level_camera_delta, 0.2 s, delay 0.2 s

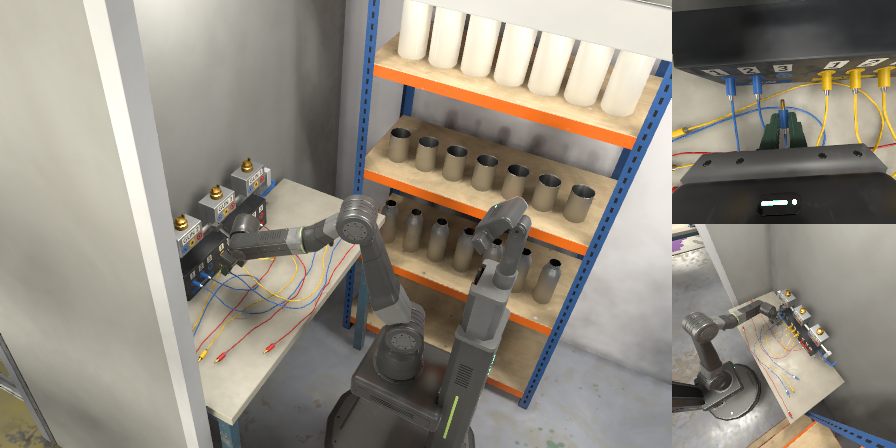R -288 1374 1338, -33 93 16, 45 0 89, 12. Base. Camera 2256, 3 66 75, 100 -4 0

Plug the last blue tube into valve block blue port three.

R480514515500503500488 B500500500
